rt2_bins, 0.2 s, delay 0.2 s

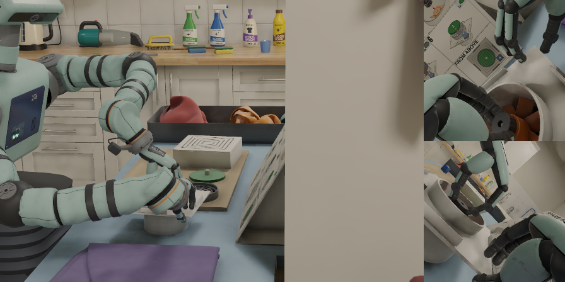R 595 -224 872, 4 49 -87, 7 86 50, 22, tips 13 22 105, 18 56 105, 3 57 105. L 528 -142 881, 0 1 -100, -99 -14 0, 18, tips 13 -24 104, 17 -55 105, 4 -54 105. Base. Camera 953 -1605 1400, -20 95 -25, 98 20 -2

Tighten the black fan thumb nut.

0 128 128 128 128 128 128 184 128 128 127 128 128 128 128 128 128 128 127 128 128 128 42 248 128 128 128 128 128 128 128 128 128 128 128 128
